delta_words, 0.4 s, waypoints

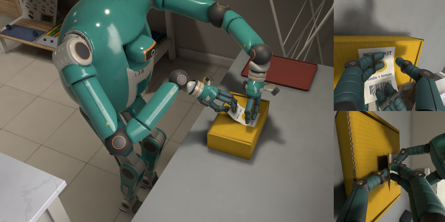R 167 922 990, 81 59 -7, 55 -79 -26, 0, tips 0 -7 144, 12 7 146, -12 6 146. L 223 934 949, -16 93 -34, -41 -37 -83, 23, tips 0 22 145, 12 -19 145, -12 -18 145. Base. Camera 1835, -6 68 73, 100 8 0

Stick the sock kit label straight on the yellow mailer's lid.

R right 1 up 2 near 1 tipaway 0t500510495i500491496m500492496 L left 2 down 6 tipaway 0 open 8t500500500i500494503m500489504 B500500500
